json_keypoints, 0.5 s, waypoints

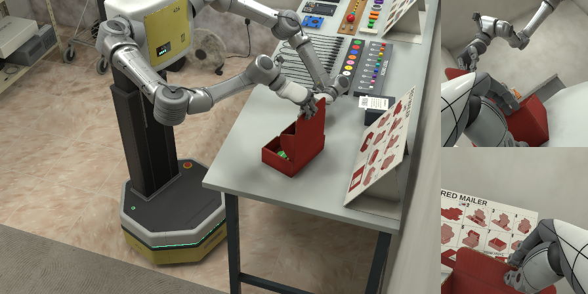R 709 83 1078, 22 33 -92, 97 -2 23, 0, tips 17 41 134, 24 55 136, 6 56 133, -12 54 132. L 600 232 878, 3 -76 -65, -3 65 -76, 52, tips 13 -17 134, 25 -85 135, 6 -86 135, -11 -85 132. Base. Camera 1483 -1186 2240, -51 54 -67, 75 66 -4
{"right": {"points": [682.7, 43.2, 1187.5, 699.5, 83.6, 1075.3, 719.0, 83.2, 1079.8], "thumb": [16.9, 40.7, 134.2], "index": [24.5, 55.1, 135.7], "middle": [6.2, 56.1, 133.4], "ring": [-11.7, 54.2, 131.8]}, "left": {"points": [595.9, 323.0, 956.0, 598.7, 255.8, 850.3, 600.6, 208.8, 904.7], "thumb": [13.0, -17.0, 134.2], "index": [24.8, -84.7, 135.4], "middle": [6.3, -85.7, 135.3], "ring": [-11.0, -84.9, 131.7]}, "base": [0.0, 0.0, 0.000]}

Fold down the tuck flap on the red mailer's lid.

{"right": {"points": [671.3, 44.3, 1184.6, 696.7, 84.4, 1074.0, 715.8, 84.0, 1080.0], "thumb": [17.9, 57.7, 128.2], "index": [22.2, 44.1, 131.0], "middle": [6.1, 54.4, 133.0], "ring": [-11.5, 50.9, 130.1]}, "left": {"points": [595.9, 322.5, 952.0, 598.4, 252.0, 850.8, 600.3, 214.2, 893.2], "thumb": [13.2, -16.9, 134.2], "index": [24.8, -84.6, 135.6], "middle": [6.3, -66.6, 131.3], "ring": [-11.0, -85.1, 131.7]}}
